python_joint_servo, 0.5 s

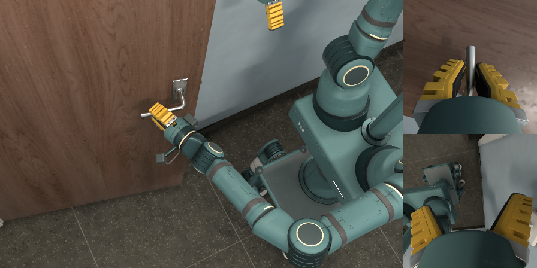R joints 15 -27 -1 119 -20 82 -14, 258 -359 1240, 0 0 -100, 0 -100 0, 87. L joints 6 82 53 90 -41 -13 53, 577 -298 1014, 32 -94 -13, 10 -10 99, 13. Torso joints 116. Camera 840 235 2393, -23 -29 -93, -89 45 8
right.servo_j([0.262, -0.469, -0.013, 2.081, -0.344, 1.440, -0.244])
right.gripper.move(0.087)
left.servo_j([0.103, 1.429, 0.917, 1.579, -0.720, -0.231, 0.921])
left.gripper.move(0.013)
torso.move(0.116)

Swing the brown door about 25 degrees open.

right.servo_j([0.262, -0.468, -0.012, 2.080, -0.345, 1.440, -0.243])
left.servo_j([0.408, 1.706, 1.319, 1.540, -0.997, 0.238, 0.739])
left.gripper.move(0.006)
